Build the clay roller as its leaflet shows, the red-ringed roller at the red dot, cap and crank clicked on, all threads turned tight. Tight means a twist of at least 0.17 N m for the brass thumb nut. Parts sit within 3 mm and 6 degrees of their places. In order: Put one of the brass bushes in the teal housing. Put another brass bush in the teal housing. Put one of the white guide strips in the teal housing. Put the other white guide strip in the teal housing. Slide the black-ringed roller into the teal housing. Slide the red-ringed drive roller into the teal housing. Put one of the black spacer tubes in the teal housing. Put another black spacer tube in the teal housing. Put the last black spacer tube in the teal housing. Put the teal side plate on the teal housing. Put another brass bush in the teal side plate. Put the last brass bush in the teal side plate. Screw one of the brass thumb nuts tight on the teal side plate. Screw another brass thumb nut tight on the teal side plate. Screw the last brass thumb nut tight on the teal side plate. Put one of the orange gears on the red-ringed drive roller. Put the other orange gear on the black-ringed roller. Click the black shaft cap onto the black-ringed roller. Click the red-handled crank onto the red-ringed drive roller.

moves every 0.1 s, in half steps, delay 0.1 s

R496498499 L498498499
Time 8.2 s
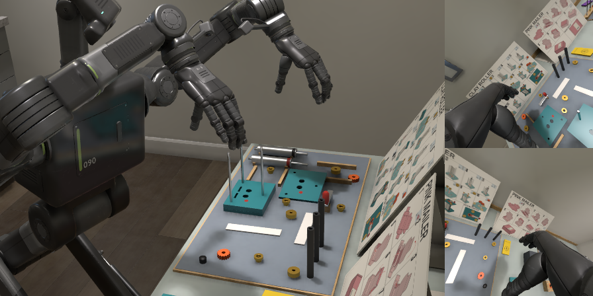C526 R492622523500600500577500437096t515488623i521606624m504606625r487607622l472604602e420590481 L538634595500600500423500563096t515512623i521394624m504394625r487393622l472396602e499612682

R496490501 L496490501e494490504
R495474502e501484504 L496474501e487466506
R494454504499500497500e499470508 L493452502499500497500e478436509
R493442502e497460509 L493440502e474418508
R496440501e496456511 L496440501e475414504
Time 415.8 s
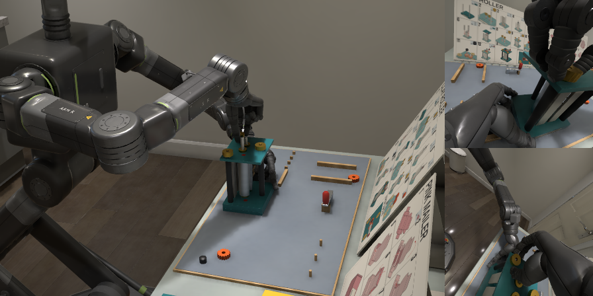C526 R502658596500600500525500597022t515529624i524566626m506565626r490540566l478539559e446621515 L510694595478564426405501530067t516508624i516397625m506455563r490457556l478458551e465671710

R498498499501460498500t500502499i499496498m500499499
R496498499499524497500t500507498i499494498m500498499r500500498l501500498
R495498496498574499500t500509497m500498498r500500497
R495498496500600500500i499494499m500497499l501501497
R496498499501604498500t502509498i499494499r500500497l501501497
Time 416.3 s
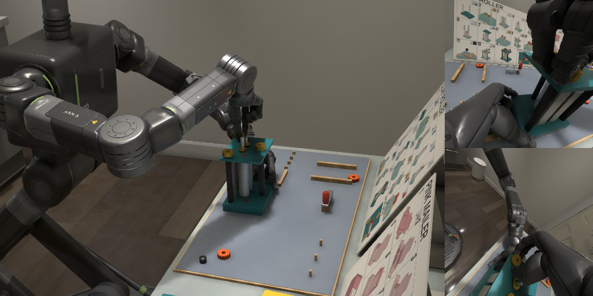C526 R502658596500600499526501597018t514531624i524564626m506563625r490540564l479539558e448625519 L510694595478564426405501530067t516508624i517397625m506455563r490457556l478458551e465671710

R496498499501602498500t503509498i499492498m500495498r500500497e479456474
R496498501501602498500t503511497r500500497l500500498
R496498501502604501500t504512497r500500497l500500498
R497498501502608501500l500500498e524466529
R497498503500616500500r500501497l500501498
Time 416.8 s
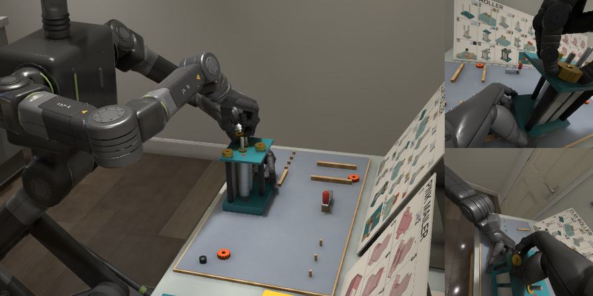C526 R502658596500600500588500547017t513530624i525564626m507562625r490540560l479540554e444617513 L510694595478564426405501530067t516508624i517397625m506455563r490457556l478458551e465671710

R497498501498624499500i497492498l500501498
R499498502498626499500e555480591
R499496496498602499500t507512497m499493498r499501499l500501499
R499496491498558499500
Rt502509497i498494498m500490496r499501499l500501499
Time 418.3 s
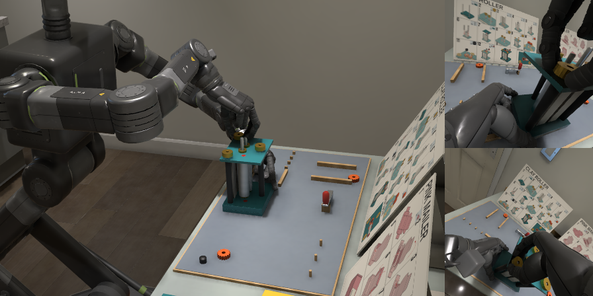C526 R502658596500600500599500483021t522529624i524562625m506567626r490542556l478542551e453612527 L510694595478564426405501530067t518508624i517397625m506455563r490457556l478458551e465671709

R497498497502382501500t499498499
R499498497502386501500t499500499r500499500e463512449
R500498500503392499500t499501500i500501500r500499501l500499501
R502496501503396499500
R502496501503398499500
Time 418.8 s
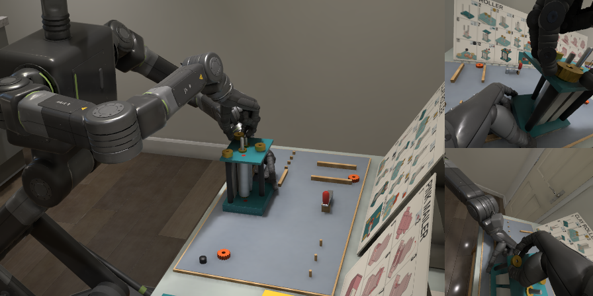C526 R502658596500600499574501567024t521527624i524565625m506568625r490541557l478541551e444615513 L510694595478564426405501530067t517508624i517397625m506455563r490457556l478458551e465671709

R503498499503398499500
R502498501502392501500
R499498502502396501500
R499496504503428499500
R497498501
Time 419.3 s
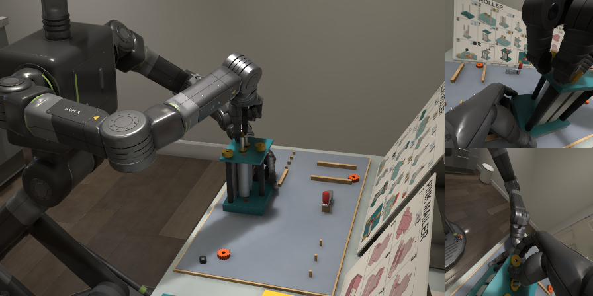C526 R503658596499600500501500600025t521527624i524565625m506568625r490541557l478541552e449623520 L510694595478564426405501530067t517508624i517397625m506455563r490457556l478458551e465671710

hold
Rt494499500i500498501m500496500r500499509l501498508
Ri500497501m500495500
Ri500496500m500494500
Rt498501500i500498500m500499500
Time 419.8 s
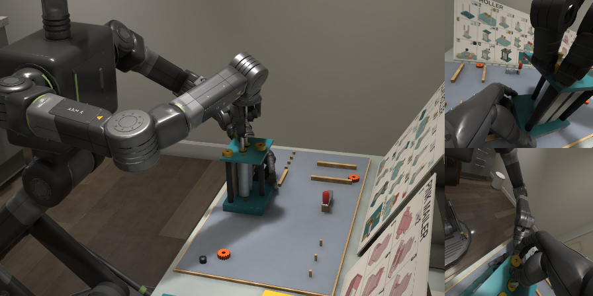C526 R503658596500600501494499600024t517526624i524564626m506565626r490540564l479539558e450624523 L510694595478564426405501530067t517508624i517397625m506455563r490457556l478458551e465671710

Rt501513497i499493498m500495498r500500499l500500499
Rt502522494i498489496m500492496r500500497l501500497
Rt501513496i499493497m500496497
Rt501513496i498491497m500498499r500500497l501501497
Rt502516495i498490496m500497498r500500497
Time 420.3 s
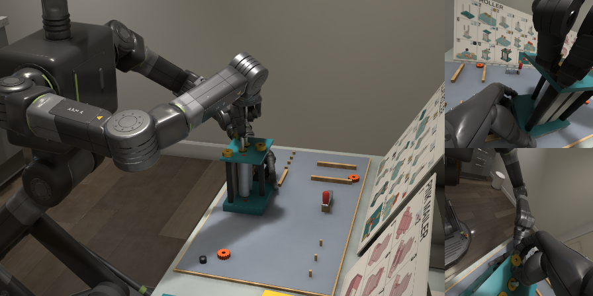C526 R503658596500600501494499600017t515530624i524563625m506560623r490540563l479539557e450624522 L510694595478564426405501530067t517508624i517397625m506455563r490457556l478458551e465671710

Rt502519494i498488496m500495498l500500498
Rr500500497l500500498
Rt502520494i498487496m500494498l500500498
Rr500501497l500501498
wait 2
R496498499500528500500m499494498r500501498l500501498
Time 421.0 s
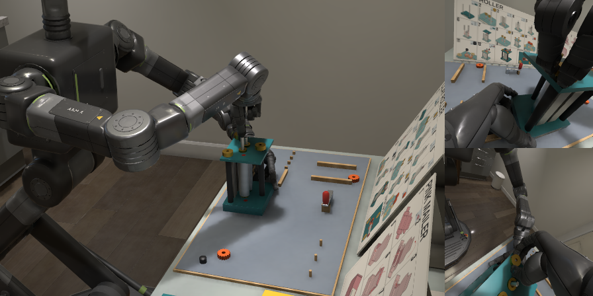C526 R503658596500600501494499600016t515530624i524563625m507560624r490541558l479540553e450624522 L510694595478564426405501530067t517508624i517397625m506455563r490457556l478458551e465671710

R496498499500556500500
R495496496500574500500
R496496499500572500500t505519494r499502499
R496498499500550500500
Rt506521493i498486496m500493497
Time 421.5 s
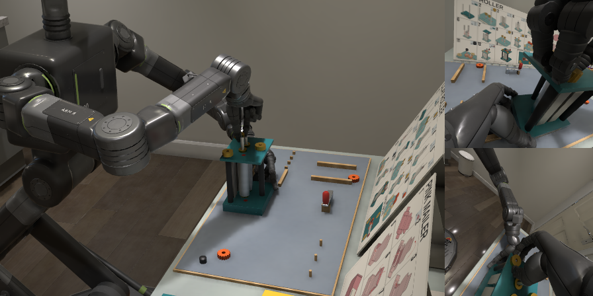C526 R502658596500600500533500594016t513530624i524563625m506560624r490542556l478541551e446622515 L510694595477564426405501530067t517508624i517397625m506455563r490457556l478458551e465671710

hold
hold
Rt506524491i497485494m500491496
Rt506527489i496484493m500490495
Rt506528489
R496496501500516500500i496483494m499490495
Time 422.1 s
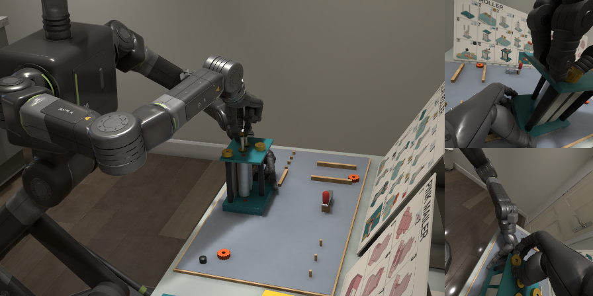C526 R502658596500600500543500591016t514530624i524562625m506560624r490543556l478541551e445621514 L510694595477564426405501530067t517508624i517397625m506455563r490457556l478458551e465671710

R496496501500546500500t507528489e488474485
R494498500500574500500
R496498501500586500500
R496496501501570498500
R497496501501540498500
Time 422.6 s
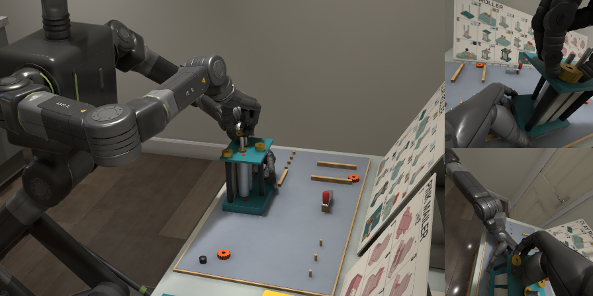C526 R502658596500600500578500563016t514530624i524562626m505559624r490543556l478541551e443616512 L510694595477564426405501530067t517508624i517397625m506455563r490457556l478458551e465671710

hold
hold
hold
R495498502500530500500
R495498502500562500500
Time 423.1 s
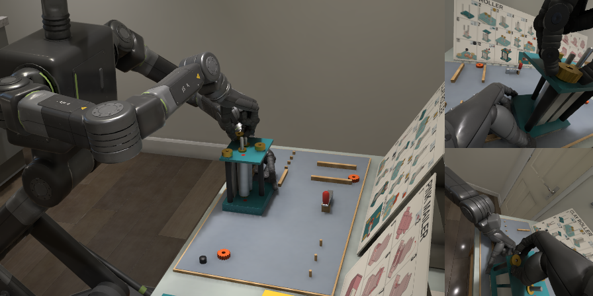C526 R502658596500600500584500554016t514530624i524562626m505559624r490543556l478541551e444615513 L510694595477564426405501530067t516508624i517397625m506455563r490457556l478458551e465671710

R495498502500584500500
R495498502500582500500e531476545
R497496503500556500500
hold
hold
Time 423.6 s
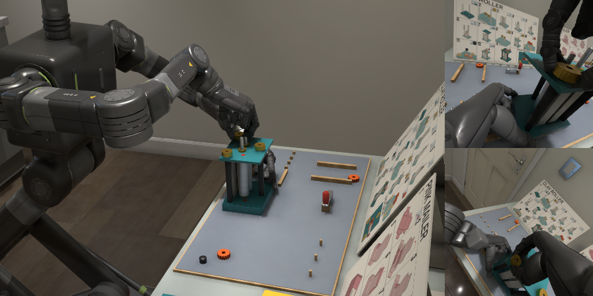C526 R502658596500600500600500502015t514531624i524562626m505560624r490543556l478541551e448611520 L510694595477564426405501530067t516508624i517397625m506455563r490457556l478458551e465671710

hold
R497498503500526500500
R497498503500552500500
R497498503500568500500
R497498503500566500500
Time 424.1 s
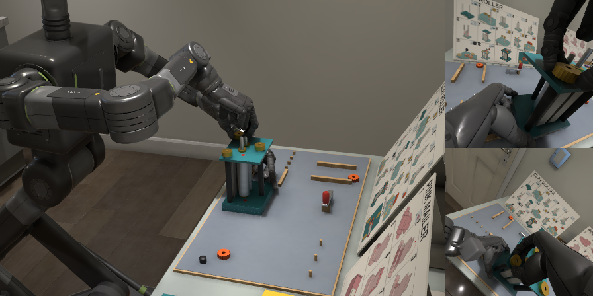C526 R502658596500600500598500482015t514531624i524562626m505560624r490543556l478541551e451610524 L510694595477564426405501530067t516508624i517397625m506455563r490457556l478458551e465671710

R497498503500546500500
hold
hold
hold
R498498499500500500500t509528489i497482493
hold
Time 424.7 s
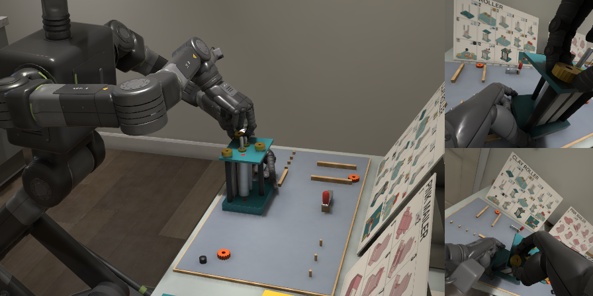C526 R501658596501600500591500457015t513531624i524562626m505560624r490543556l478541551e454610531 L510694595477564426405501530067t516508624i517397625m506455563r490457556l478458551e465670710

hold
hold
R498498499
hold
Lt502472503i497519504
hold
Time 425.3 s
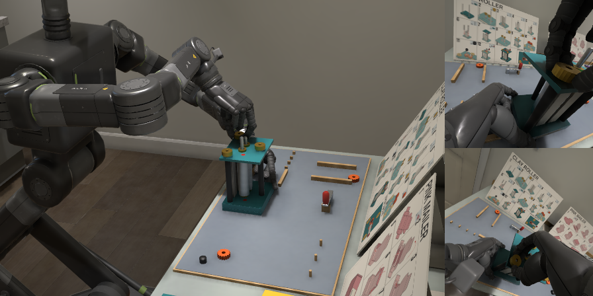C526 R502658596501600500591499458015t514531624i524562626m505560624r490543556l478541551e454610531 L510694595477564426405501530067t516508624i517397625m506455563r490457556l478458551e465670710

R498498499500498500500t507520493i498487495m500493497
R497498501500494500500t502506499i499496499m500498499
R497498501500490500500t500499500i500501500m500501500
R497496501500486500500t500499500i500501500m500501500
R497498501500476500500t500498500i500502500m500502500
R498498499501442503500t500498500i500502500m500502500
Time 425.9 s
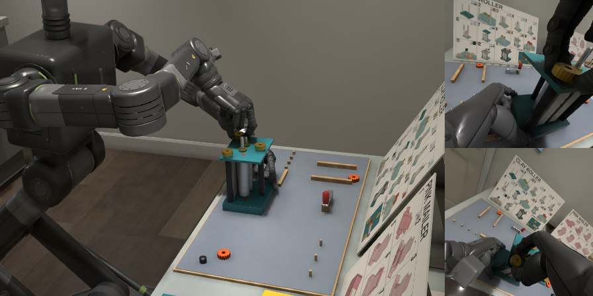C526 R501658596501600500593499463019t513529624i524565626m505562624r490543556l478541551e454610530 L510694595477564427405501531067t516508624i515397625m506455563r490457556l478458551e465670710

R499498497501406503500t501496500i499505500m500505500r500499502l500499501
R499498496500384500500t501497500i499504499m501505500r500498504l500499503e450518419
R499498496501382498500i500502499m501505500r500497505
R501498498501390498500m501502501r500499506l501499506e464506451
R501498498503396499500t501500500l501500504
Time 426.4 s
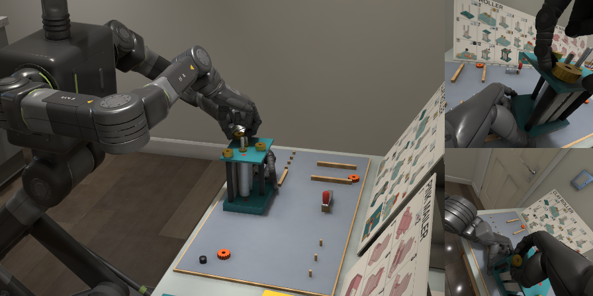C526 R501658596500600499595501531028t514525624i523569625m506568624r490541559l478540553e446613516 L510694595477564426405501530067t516508624i515397625m506455563r490457556l478458551e465671710

R501498498503418499500i500499500r500500504l500500503
R501496498503454499500m500499500l500500502
R501498498r500500502
hold
Rt500504500i500496500m500495500r500500501l501499501
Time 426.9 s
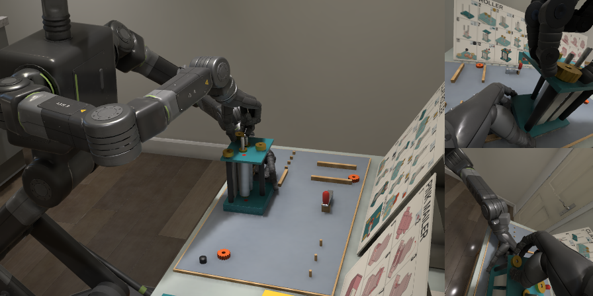C526 R502658596501600500565499576028t515525624i524568625m506568625r490540565l478540558e443616512 L510694595477564426405501530067t516508624i515397625m506455563r490457556l478458551e465671710

Lt500473503i500519504
Ri500496500m500495500
Rt500498500i500496500m500496500
Ri500496500m500499500
Rt501506499i499499500m500497499
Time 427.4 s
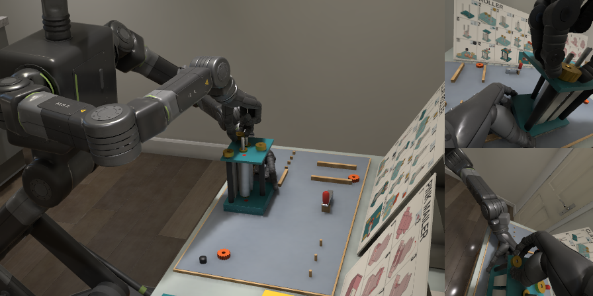C526 R502658596501600500565499576022t515526624i524562625m506563626r490540566l479539559e443616512 L510694595477564426405501530066t517507624i516396624m506455563r490457556l478458551e465671710

Rt502517496i499495498m499493497r500500497l500501498
Rt502523493i498492497m499490495l501500497
Ri499491497m499490495r500500497
Rt502521493i499490497m500489495r500500497l501500498
Rr500500497l500500498
Rt502520494l500500498
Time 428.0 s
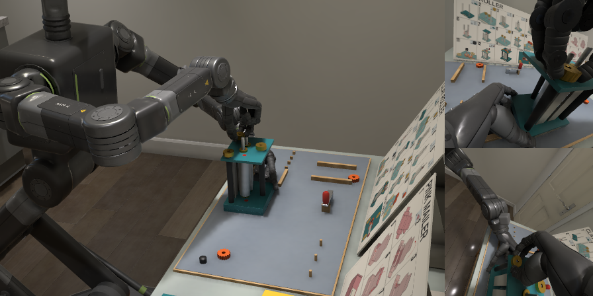C526 R502658596501600500565499576017t515530624i524561625m506562625r490540562l479539556e443616512 L510694595477564426405501530066t517507624i516396624m506455563r490457556l478458551e465671710

Ri498491497m500490496r500500497l500500498
hold
Rr500501497l500501498
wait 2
R496498499500530500500r500501499l500501499
R496498499500562500500 Lt499474502
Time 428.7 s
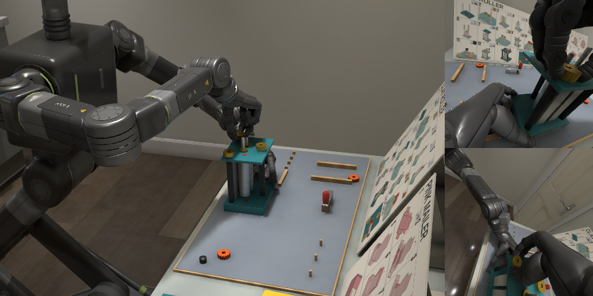C526 R502658596500600500566499575017t515530624i524561625m506562625r490541557l479540552e443616512 L510694595477564426405501530066t517507624i516396624m506455563r490457556l478458551e465671710

R496498499500584500500t503522493i498490497m499489496r500501499l500501499
R496498499500582500500t505524491i498489496m499486494r500501499l500501499e517470525
R499498497500556500500t506527490i498488496m499484493
R499498497500526500500t507527489i498487495r499501499
Rt507528489m499483492
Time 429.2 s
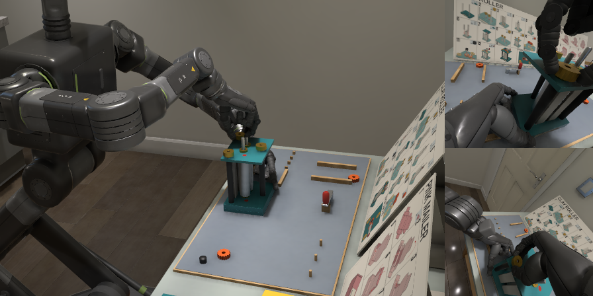C526 R502658596500600500595500531016t512531624i524561625m506563626r490542556l478542551e445610516 L510694595477564426405501530066t517506625i516395624m506455563r490457556l478458551e465671709

R499498497500502500500
hold
hold
R497498497500514500500 Lt499477502i499521504
R497498497500528500500t508528488
R497498497500538500500
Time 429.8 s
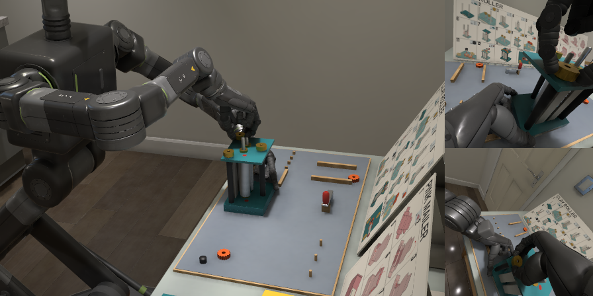C526 R502658596500600500596500528016t512531624i524561625m505563625r490543556l478542551e446610516 L510694595477564426405501530065t516505625i517395624m506455563r490457556l478458551e465671709

R496498499500540500500
R496498499500542500500
R496498499500538500500
R496498499500526500500t508527489i497487495
Re505492510
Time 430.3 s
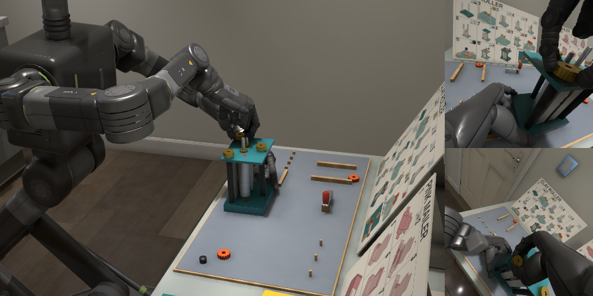C526 R502658596501600500600499497015t512531623i524561625m505563625r490543556l478542551e449609521 L510694595477564426405500530065t517505625i517395624m506455563r490457556l478458551e465671709

hold
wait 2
R497496497t505514496i498493498m500491497
Rt500501500i500500501m500499500
Rt500499500i500501500m500501500
Rt500499500i500501500m500501500
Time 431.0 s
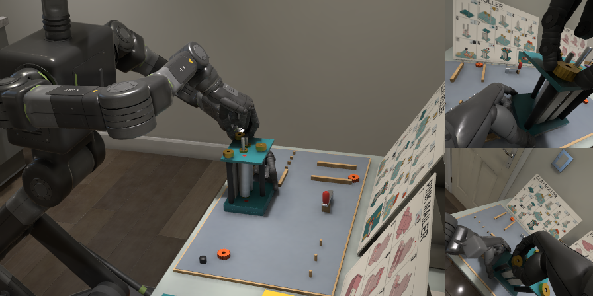C526 R502658596501600500600499492017t512530624i524562625m505564626r490543556l478542551e450608523 L510694595477564426405500530065t517505625i517395624m506455563r490457556l478458551e465671709

Rt501498499i500502499m500501499
Rt501498499i500502499m500502499
Rt502495500i499505499m500505499r500500503l500499503 Lt498477502i499522504
Rt502496501i499506500m501504500r500499504
Rm501502500r500498507l501498506
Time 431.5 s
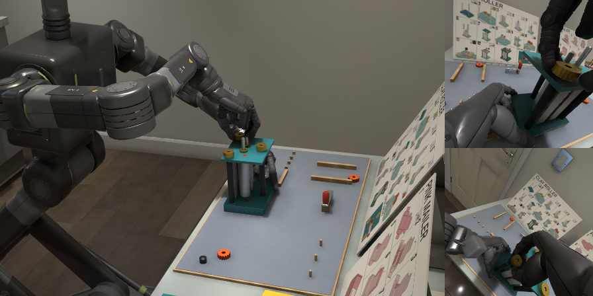C526 R502658596501600500600499492024t513527623i524566625m505567625r490543556l478542551e450608522 L510694595477564426405500530065t517505625i517395624m506455563r490457556l478458551e465671709

Rt501499501i500501501l501499503
Rr500501503l500500503
Rr500500502l500500502 Lt499489502i499511503
Rt501500500r500500502 Lt500501500i500501500
L498498499i500499500
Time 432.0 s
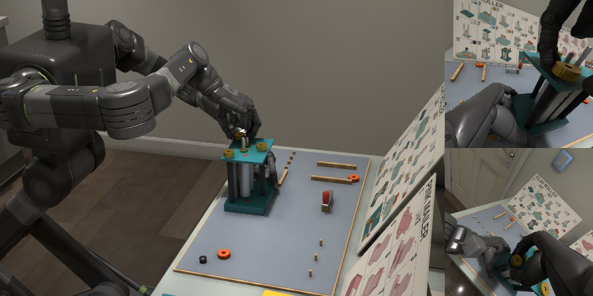C526 R502658596501600500600499492030t514524624i524569625m506570625r490541564l478540558e450608522 L510694595477564426405500530066t517506624i517395624m506455563r490457556l478458551e465671709

Rr500500502l501500501 Lt500501500i500499500
Rr500499501 L501494504t499500500i500498500
L502488513t500501500i500499500
Rl500499501 L506476525t499504499i499499500m500501504r500502504l500501501
L511464536t499504499i499500500m500500506r500501503l501502505
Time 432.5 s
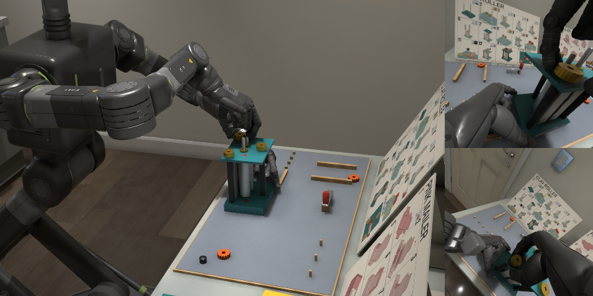C526 R502658596501600500600500492030t515524624i524569625m506570625r490540566l479540559e450608523 L510693597477564427405500530071t517509624i517392623m506455563r490457556l478458551e465670710

L513462541t499502499i499502500m500500506r500502507l500501504
L509466535i499502501m500500506l500501503
R498498499 L504478520t499500500m500501505r500500504l500500502
L501486509m500501504r500500502
Lr500500502l501500502
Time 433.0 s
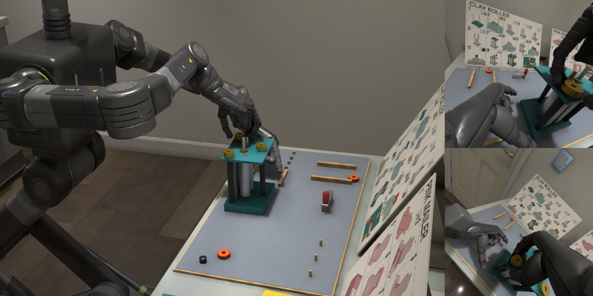C526 R502658596501600500600499492030t515524624i524569625m506570625r490540566l478539560e450608523 L513687604477564427405500530072t516512623i516394623m506456572r490459563l478460556e466664717

Lm500500501
Lm500500501r500500502l500500502
Lr500501501l500500502
hold
R498496499t500497500i500503500m500503500
R498490499t500496500i500504500m500504500
R497478497500502500500
R493460483500506500500
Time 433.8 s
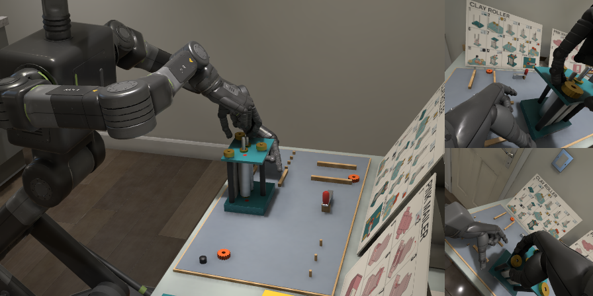C526 R502658596501600500600500492035t515522624i524571625m506572625r490540566l478539560e450608523 L513686604477564427405500530072t515512623i515394624m506456574r490460566l478460559e466663718

R490446463500512500500
R485442433500520500500
R481452409500528500500e458474451
R479478395499532502500e451482445
R479504389499534502500
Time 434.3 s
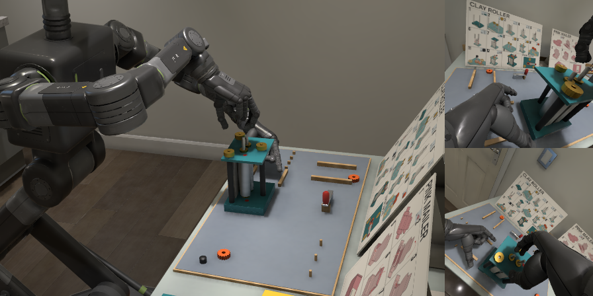C526 R500647586501600500598500480038t515520624i524573626m506573625r490540566l478539560e445603517 L513686604477564427405500530072t515512623i515394624m506456574r490460566l478460559e466663718

R478534393499534502500
R479556395500534500500
R480572404500530500500
R481578409500528500500
R480582411498528499500e458540462 L498498499
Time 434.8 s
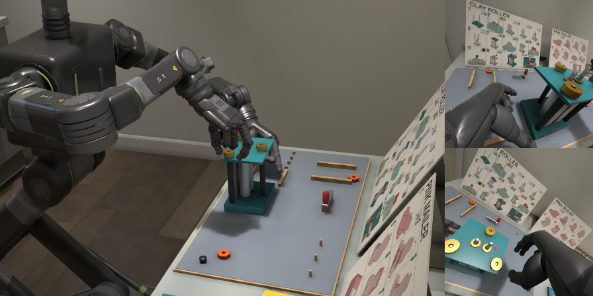C526 R496653563500600500590500457038t515520624i524573626m506573625r490540566l478539560e433607503 L513686604477564427405500530072t515512623i515394624m506456574r490460566l478460559e466663717

R480582411498528499500e456538463
R482582411500528500500e456538468
R483582409500528500500e457540472
R484580412500528500500e458538475
R483576420500526500500e464534481
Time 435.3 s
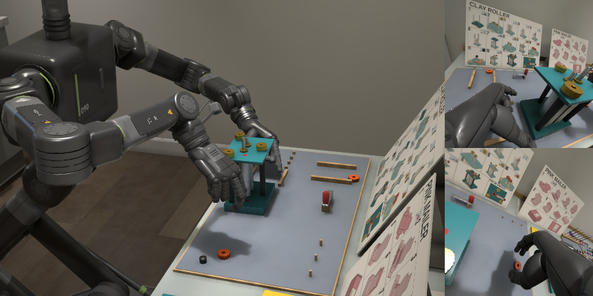C526 R493675540500600500577500436038t515520624i524573626m506573625r490540566l478539560e423617495 L513686604477564427405500530072t515512623i515394624m506456574r490460566l478460559e466663718

R487558438500520500500
R489540458500514500500
R495516479498508499500
R496504492
hold
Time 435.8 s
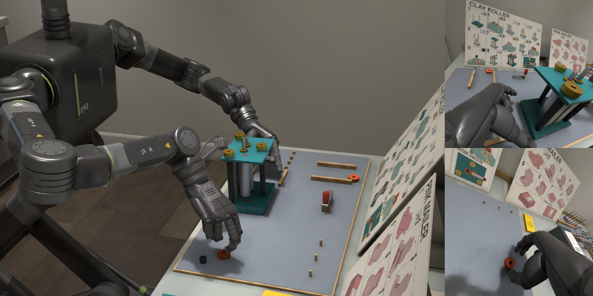C526 R490688526500600501566501425038t515520624i524573626m506573625r490540566l478539560e417623492 L513686604477564427405500530072t515512623i515394624m506456574r490460566l478460559e466663717

hold
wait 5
R499498502
R499498504
hold
hold
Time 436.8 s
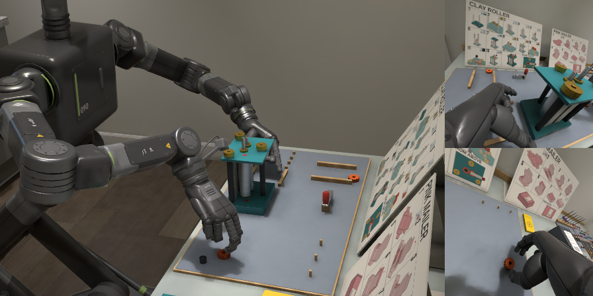C526 R490688526500600500566500425038t515520624i524573626m506573625r490540566l478539560e417623492 L513686604477564427405500530072t515512623i515394624m506456574r490460566l478460559e466663717

hold
R498502499500506500500
R497506501500512500500
R497512501502516501500
R497516501500516500500
R497524501500512500500
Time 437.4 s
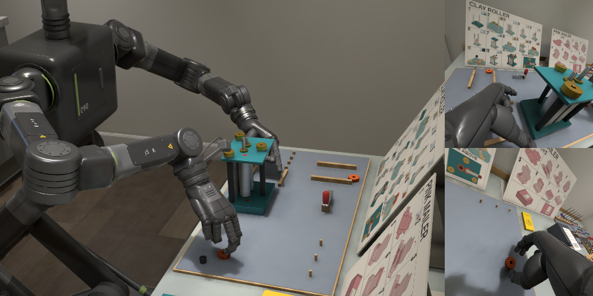C526 R490689527500600500561500421038t515520624i524573626m506573625r490540566l478539560e419624493 L513686604477564427405500530072t515512623i515394624m506456574r490460566l478460559e466663717

R497530501t500504500i500497500m500497500
R496524501t500506500i500495500m500495500
R498514499i500495500m500495500
R498502499t500505500i500494500m500495500
Rt500504500i500494500m500495500
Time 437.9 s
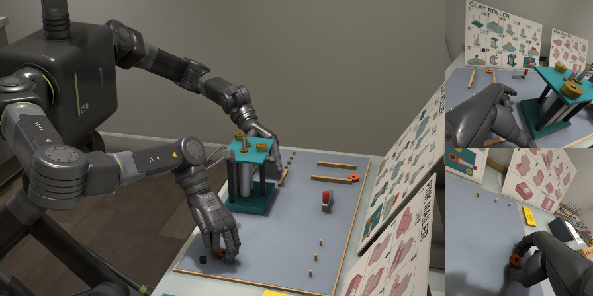C526 R490695527500600500557500418029t515525624i524569626m506569625r490540566l478539560e420627494 L513686604477564427405500530072t515512623i515394624m506456574r490460566l478460559e466663717

Rt500504500i500494500m500495500
Rt500504500i500494500m500495500
Rt500499500i500499500m500495500
Rt500501499i500497499m500499499
Rt501506499i499496499m500499499l501500499
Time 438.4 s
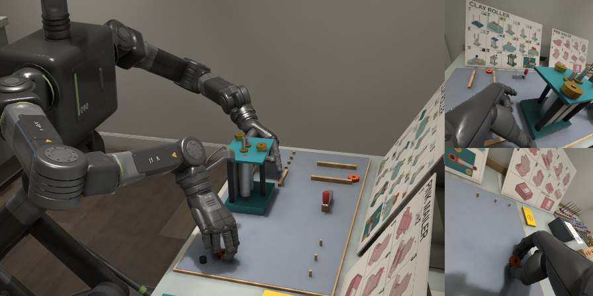C526 R490695527500600500557500418020t515528625i524563626m506563626r490540566l478539560e420627494 L513686604477564427405500530072t515512623i515394624m506456574r490460566l478460559e466663717

Rt501512497i499494498m500498498r500500497l501500497
Rt501513497m500496498
R497494501i499493498m500495498r500500497
R499486502r500500497l501501497
R502468511
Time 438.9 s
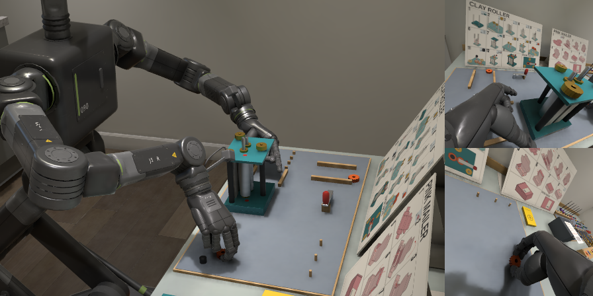C526 R490695527500600500557500418018t515529624i524563626m507563625r490540563l479539557e420627494 L513686604477564427405500530072t515512623i515394624m506456574r490460566l478460559e466663717

R506444525501498498500r500500497e515472505
R511424546501496498500r500501497l500500498
R517414567500494500500
R521410579499492502500r500501497l500500498
R523410586499492502500
